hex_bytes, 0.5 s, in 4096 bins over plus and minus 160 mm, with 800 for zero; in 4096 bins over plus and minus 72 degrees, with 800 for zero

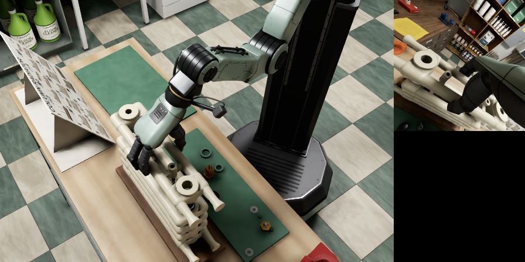R -87 854 577, 0 100 1, -82 0 -57, 82, tips 20 6 149, 31 107 150, 9 106 150, -13 52 67. Base. Camera 1126, 0 79 61, 100 0 0

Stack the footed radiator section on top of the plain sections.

7FF8008FE7FD7F780E6BF800800800800800800800800800800800800800800800
